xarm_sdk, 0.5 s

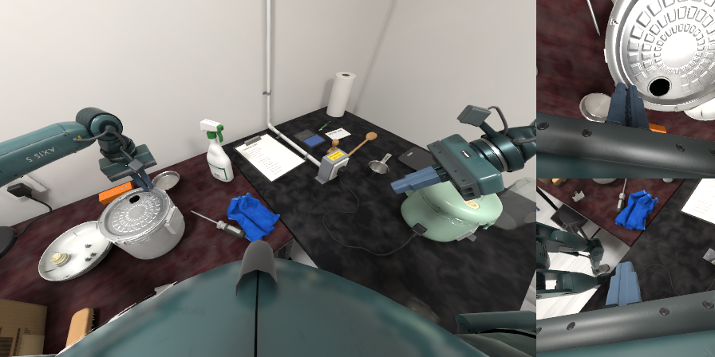R 336 -287 296, 11 70 -71, 99 -17 -1, 0. L 478 350 165, 1 1 -100, -58 81 0, 4. Base. Head -2 47. Camera 109 -4 581, 68 -3 -74, -4 -100 0
right.set_servo_cartesian([335.9, -287.3, 295.5, -179.4, -44.9, 79.9])
right.set_gripper_position(0)
left.set_servo_cartesian([478.3, 350.2, 164.6, 179.8, 0.5, -144.6])
left.set_gripper_position(31)
base.move(0.0, 0.0, 0.0)
head.move(-2.5, 47.4)

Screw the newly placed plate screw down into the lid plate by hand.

right.set_servo_cartesian([335.8, -287.2, 295.5, -179.4, -44.9, 79.9])
right.set_gripper_position(24)
left.set_servo_cartesian([478.2, 350.5, 164.6, 179.5, 0.1, -199.4])
left.set_gripper_position(147)
base.move(0.1, 0.0, 0.0)
